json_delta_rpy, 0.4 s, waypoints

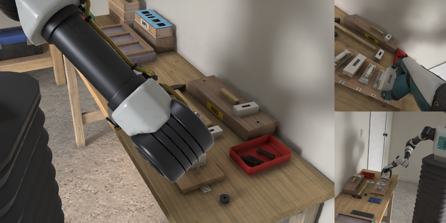R 220 -456 890, 9 -3 -100, 35 -94 6, 47, tips 15 5 124, 15 91 126, 6 45 63, -10 43 56, -22 42 51. Base. Camera -585 -384 1504, 83 -4 -55, -4 -100 1

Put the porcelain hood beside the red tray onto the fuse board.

{"arm": {"position": {"x": 0.7, "y": 0.7, "z": 0.4}, "grip": 0.34, "thumb": {"thumb_x": 1.2, "thumb_y": 20.7, "thumb_z": -1.0}, "index": {"index_x": 1.0, "index_y": -21.4, "index_z": -0.3}, "middle": {"middle_x": 0.0, "middle_y": -0.6, "middle_z": 0.1}, "ring": {"ring_x": -0.1, "ring_y": 0.1, "ring_z": -0.1}, "little": {"little_x": 0.3, "little_y": 0.0, "little_z": -0.1}}, "base": {"forward": -15.9, "left": -25.9, "turn_left": 3.1}}
